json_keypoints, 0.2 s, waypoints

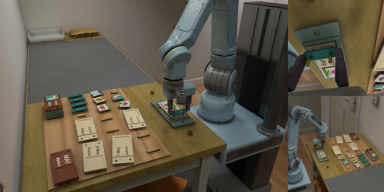R 355 121 827, 0 1 -100, 100 0 0, 58. Camera 714 749 1247, -34 -83 -45, -92 38 -1
{"arm": {"points": [354.9, 119.9, 947.4, 316.5, 120.6, 827.3, 394.0, 120.6, 827.6]}}

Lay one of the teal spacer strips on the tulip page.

{"arm": {"points": [354.8, 119.9, 942.4, 318.4, 120.6, 822.3, 392.1, 120.6, 822.6]}}
